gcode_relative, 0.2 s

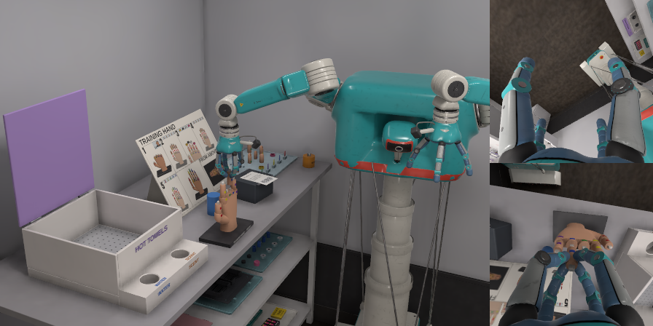R 367 -479 199, 0 0 -100, 74 -68 0, 12, tips 0 -12 122, 13 0 123, 0 13 123, -12 0 123. L 489 147 350, 0 0 -100, 0 -100 0, 126, tips 0 73 123, 73 0 123, 0 -73 123, -73 0 123. Base. Camera 2021 205 921, -87 -33 -36, -36 93 0

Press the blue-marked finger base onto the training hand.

T1 G91 G1 X0.0 Y-0.4 Z-3.9 A-0.5 B-0.1 C1.4 S0.1
